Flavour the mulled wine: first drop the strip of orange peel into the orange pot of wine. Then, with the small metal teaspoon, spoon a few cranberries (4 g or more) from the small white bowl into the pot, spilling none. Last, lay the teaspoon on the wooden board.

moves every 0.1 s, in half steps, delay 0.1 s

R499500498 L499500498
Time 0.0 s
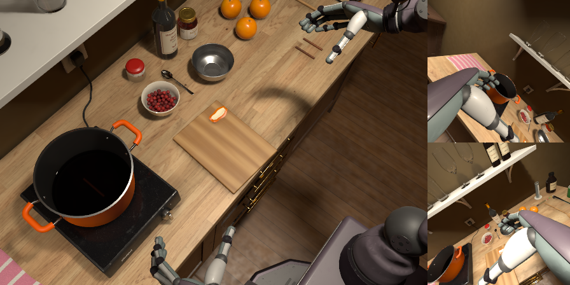C563 R564689413421552466472520594114t515476637i521609641m504609641r487610636l472611618e656661325 L497695300492538592598484515114t515524637i521391641m504391641r487390636l472389618e607675210

Rm500498500
Ri498500500m500476498r500488501l500497502
Ri496500500m501443479r501451491l498472508
Ri495500500m502433452r502429464l501433494
Ri496500500m502453446r504439438l505424460
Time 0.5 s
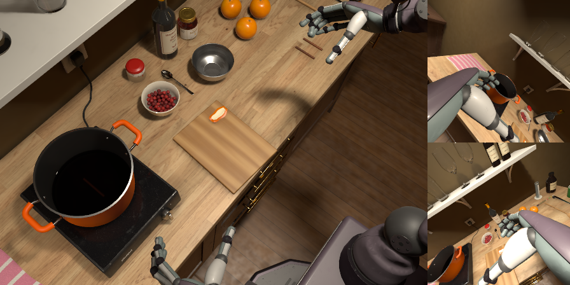C563 R564689413421552466472520594098t515476637i518609641m505567630r488578633l471594625e656661325 L497695300492538592598484515114t515524637i521391641m504391641r487390636l472389618e607675210

Rm502481462r502471447l507452439
Rr502493470l504486452
Rm500499494r500500491l502501481
Rt500501500i500499500r500500496l501502494
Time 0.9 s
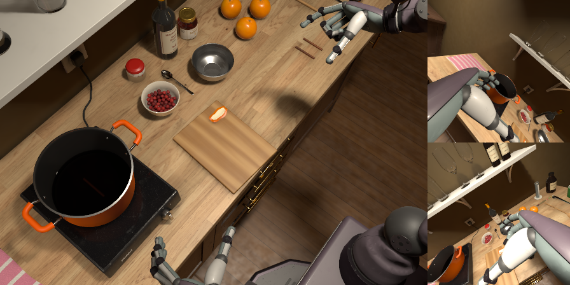C563 R564689413421552466472520594082t515475637i515609641m507535582r491532573l477530566e656661325 L497695300492538592598484515114t515524637i521391641m504391641r487390636l472389618e607675210

R488512500502496496500t500511502i500488500r500500498
R474536499504492491500t500513502
R454566501509486483500t500516502i500488500
R439590506514480476500i500488500
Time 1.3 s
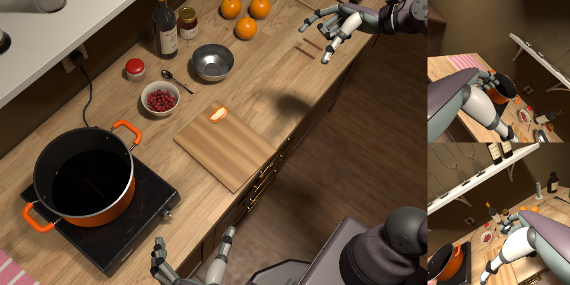C563 R562693413424554465470519594067t515485639i515598641m506535580r491532570l478532563e655661326 L497695300492538592598484515114t515524637i521391641m504391641r487390636l472389618e607675210

R430608511518476471500i500488500
R426614515520474470500t500501498i500488495
R426618515521474469500t500503497i500488487
R426618515522474471500t500507496i500488483
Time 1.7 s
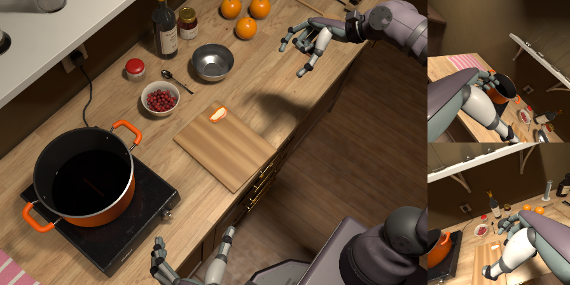C563 R552711415439569461461516591051t515493640i515583638m506535580r491532570l478532563e648660335 L497695300492538592598484515114t515524637i521391641m504391641r487390636l472389618e607675210

R427620517522474471500t500512489i500496492
R428620519523476473500t500512485i500497494
R428620519524476474500t500510489i500499500
R428620516525476476500t500505504i501491495m500500498r500500498l500500499
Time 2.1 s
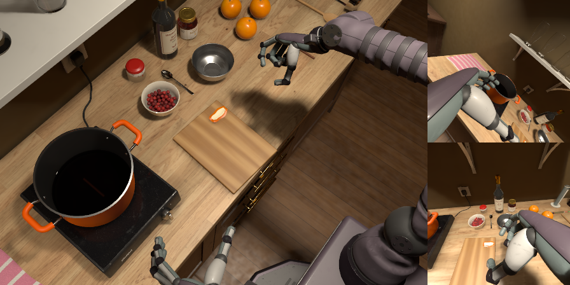C563 R539734419459584464449512585031t516509626i515574624m506535580r491532570l478532563e632660349 L497695300492539592598484515114t515524637i521391641m504391641r487390636l472389618e608675210

R428620516526476478500t500498503i500499499m501500500r500500501l500499500
R430620515527476479500t500500499i499500500r500500501
R431622517527476479500t500509493i500495498m500500498r500501498l500500498
R434622518528476481500t499501494i499502500m500500501r500500499l500501500
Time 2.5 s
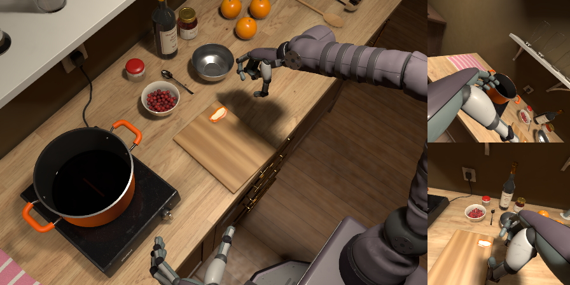C563 R530752422473592471439507579029t516509628i515572623m507535579r491532570l478531563e622663357 L497695300492539592598484515114t515524637i521391641m504391641r487390636l472389618e608675210

R434622518529476483500t499499500i500500499m500500501
R438620517529476483500t499496497i499505501m500500502r500499502l500500501
R446610515527480487500i500502501r500500501
R457592513520484491500
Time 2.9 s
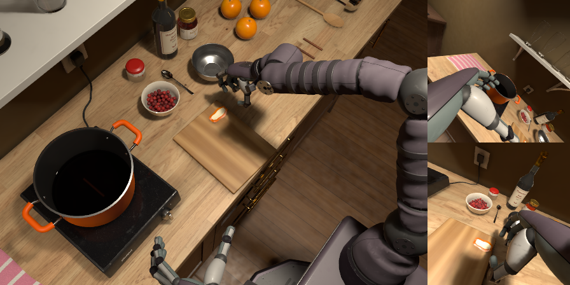C563 R518775426488598484428502569028t515511623i515572622m507535580r491532570l478532562e601670365 L496695301492539592598484515114t515524637i521391641m504391641r487390636l472389618e608675210

R471564510513492495500
hold
hold
hold
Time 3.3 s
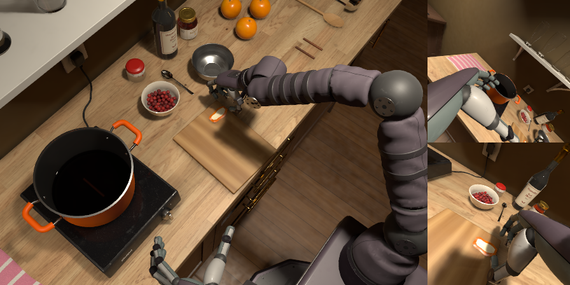C563 R515783428491599489425501567028t515511622i515573623m507535580r491532570l478532562e594674366 L496695301492539592598484515114t515524637i521391641m504391641r487390636l472389618e608675210

hold
hold
R502498499
hold
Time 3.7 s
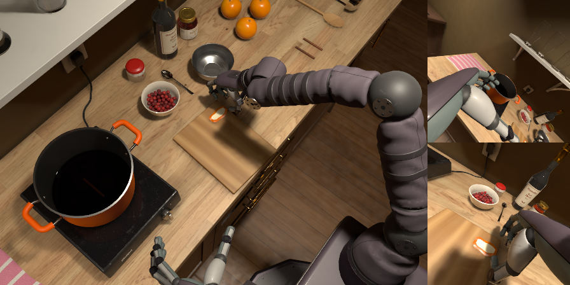C563 R515784428491599490426500567028t515511622i515573623m507535580r491532570l478532562e593674366 L496695300492539592598484515114t515524637i521391641m504391641r487390636l472389618e607675210

R503496498
hold
hold
hold
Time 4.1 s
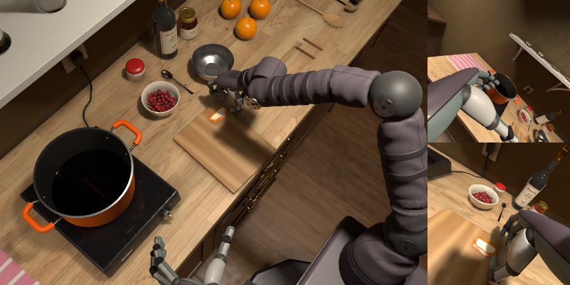C563 R515783428491599490426500567028t515511622i515573623m507535580r491532570l478532562e593673366 L496695300492539592598484515114t515524637i521391641m504391641r487390636l472389618e607675210

R498500497
R491514489500504500500
R483528482500508500500
R481542479500508500500
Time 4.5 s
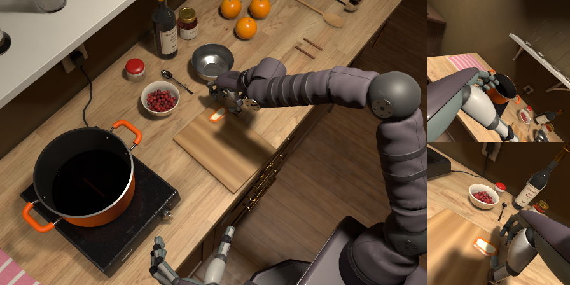C563 R514784427491599490426500568028t515511622i515573623m507535580r491532570l478532562e592674365 L497695301492539592598484515114t515524637i521391641m504391641r487390636l472389618e607675210

R486544483500508500500
R492532491
hold
R501506497
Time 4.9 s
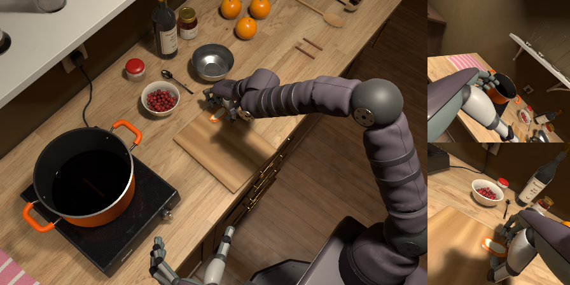C563 R512791425490599490429501571028t515511622i515573623m507535580r491532570l478532562e584676362 L496695300492539592598484515114t515524637i521391641m504391641r487390636l472389618e607675210

hold
hold
R502498499
hold
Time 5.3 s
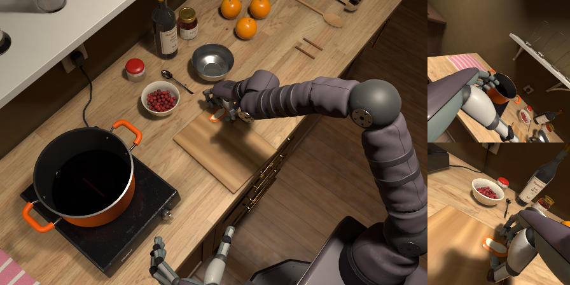C563 R512792424490599490429500571028t515511622i515573623m507535580r491532570l478532562e583676362 L496695300492539592598484515114t515524637i521391641m504391641r487390636l472389618e607675210

R499502498
R496504498
R495506496
R495506496500502500500
